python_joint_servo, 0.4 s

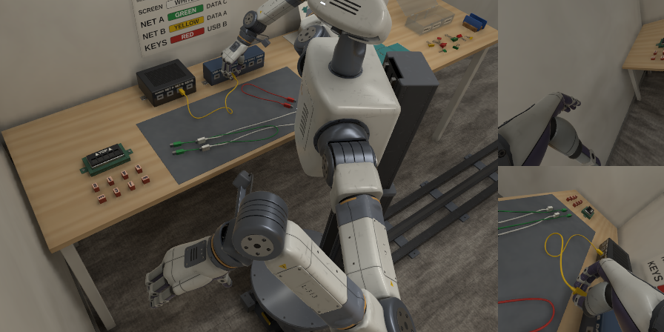R joints 53 109 -98 96 -24 33 86, 291 -578 72, 0 -1 -100, 86 52 0, 8, tips 15 36 124, 23 59 125, 6 59 125, -10 43 56, -22 42 51. L joints -4 81 50 112 87 -100 16, 397 483 429, 0 0 -100, -100 0 0, 96, tips 15 12 123, 21 -106 124, 4 -106 125, -13 -107 122, -28 -104 102. Torso joints 712. Base. Camera 344 806 1097, -7 -66 -75, -100 5 4
right.servo_j([0.918, 1.911, -1.704, 1.681, -0.414, 0.576, 1.496])
right.gripper.move(0.008)
right.move_thumb(0.015, 0.036, 0.124)
right.move_index(0.023, 0.059, 0.125)
right.move_middle(0.006, 0.059, 0.125)
right.move_ring(-0.010, 0.043, 0.056)
right.move_little(-0.022, 0.042, 0.051)
left.servo_j([-0.071, 1.415, 0.874, 1.959, 1.519, -1.754, 0.271])
left.gripper.move(0.096)
left.move_thumb(0.015, 0.012, 0.123)
left.move_index(0.021, -0.106, 0.124)
left.move_middle(0.004, -0.106, 0.125)
left.move_ring(-0.013, -0.107, 0.122)
left.move_little(-0.028, -0.104, 0.102)
torso.move(0.712)
base.move(0.000, 0.000, 0.000)

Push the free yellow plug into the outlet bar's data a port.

right.servo_j([1.037, 1.893, -1.867, 1.528, -0.258, 0.713, 1.276])
right.gripper.move(0.000)
right.move_thumb(0.018, 0.060, 0.113)
right.move_index(0.021, 0.047, 0.121)
right.move_middle(0.005, 0.047, 0.119)
right.move_ring(-0.011, 0.043, 0.055)
right.move_little(-0.021, 0.041, 0.051)
left.servo_j([-0.071, 1.416, 0.874, 1.960, 1.519, -1.755, 0.272])
